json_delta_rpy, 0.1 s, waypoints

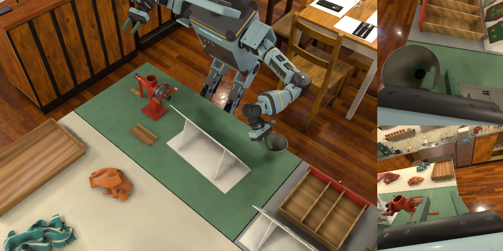R 500 -294 364, 91 16 -40, 17 -99 0, 51. L 462 634 106, 6 63 -78, 100 -8 1, 26. Base. Camera 1479 1058 1501, -47 -44 -76, -68 73 0

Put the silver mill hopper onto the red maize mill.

{"right": {"position": {"x": 0.3, "y": -0.1, "z": 0.1}, "rotation": {"roll": 0.2, "pitch": 0.0, "yaw": 0.1}}, "left": {"position": {"x": 0.3, "y": 0.1, "z": 1.1}, "rotation": {"roll": 0.3, "pitch": -0.4, "yaw": 0.0}, "grip": 0.00}, "base": {"forward": -0.2, "left": -0.6, "turn_left": 0.0}}
